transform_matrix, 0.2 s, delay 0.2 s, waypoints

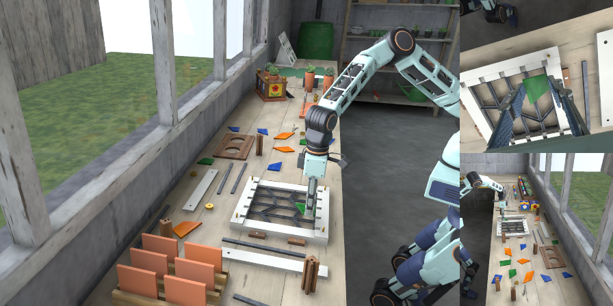R 364 431 93, 0 -1 -100, -40 92 -1, 51. Base. Camera -4 1308 708, 55 -71 -43, -79 -62 1
matrix: -0.918 -0.397 0.004 0.364 -0.397 0.918 -0.009 0.431 0.000 -0.010 -1.000 0.093; gripper: 0.051
base: 0.000 0.000 0.000

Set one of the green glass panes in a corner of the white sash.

matrix: -0.919 -0.394 0.006 0.364 -0.394 0.919 -0.001 0.431 -0.005 -0.004 -1.000 0.069; gripper: 0.046
